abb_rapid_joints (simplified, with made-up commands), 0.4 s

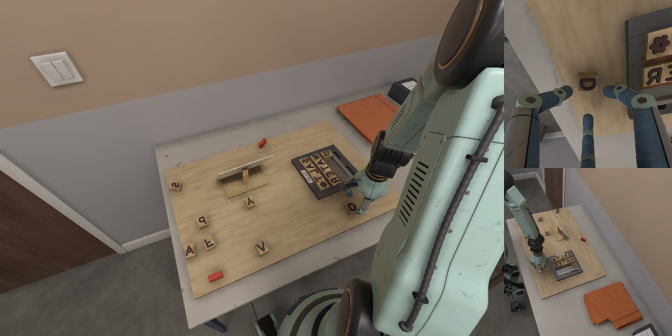R joints 45 23 130 3 20 -3, 240 -284 69, -2 -8 -100, 72 -69 4, 53, tips 0 -35 147, 30 17 147, -30 17 147. Torso joints 287. Base. Camera 40 180 711, 56 -25 -79, -40 -92 0
MoveAbsJ [44.9,23.1,129.8,2.7,19.5,-3.4], v10, fine, tool0;
g_MoveTo 53.1;
Set_thumb [0.0,-34.7,146.8];
Set_index [30.0,17.1,147.1];
Set_middle [-29.6,17.4,146.6];
Set_torso [286.8];
Set_base [0.0,0.0,0.0];

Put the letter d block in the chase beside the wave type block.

MoveAbsJ [44.6,26.9,129.8,3.2,15.7,-3.6], v80, fine, tool0;
g_MoveTo 46.8;
Set_thumb [0.0,-28.7,146.8];
Set_index [25.0,14.1,147.1];
Set_middle [-25.6,14.4,146.6];
Set_base [-0.1,0.0,0.0];
